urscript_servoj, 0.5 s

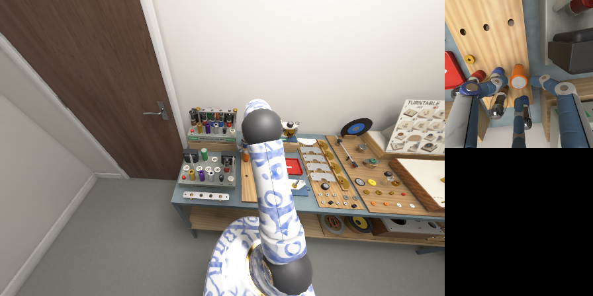R joints -21 42 -25 86 20 57 -59, 587 41 979, 0 0 -100, 64 77 0, 44, tips 0 -30 147, 26 15 147, -26 15 147. Torso joints 590. Base. Head 3 48. Camera 19 155 1613, 67 4 -74, 5 -100 0
servoj([-0.3717, 0.7330, -0.4394, 1.4955, 0.3428, 0.9875, -1.0360])
rq_move(176)
set_thumb([0.000, -0.030, 0.147])
set_index([0.026, 0.015, 0.147])
set_middle([-0.026, 0.015, 0.147])
set_torso([0.590])
set_base([0.000, 0.000, 0.0000])
set_head([0.0547, 0.8370])

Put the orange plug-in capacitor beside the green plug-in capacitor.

servoj([-0.3621, 0.7691, -0.4196, 1.5191, 0.3564, 0.9260, -1.0452])
set_base([0.000, 0.000, -0.0002])
